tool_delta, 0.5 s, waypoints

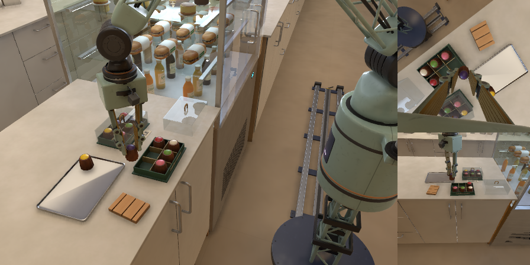R -212 630 757, -2 100 -1, -89 -2 -45, 36. Base. Camera 748, 0 61 79, 100 -1 0

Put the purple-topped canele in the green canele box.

R469423505502500500499 B500500500
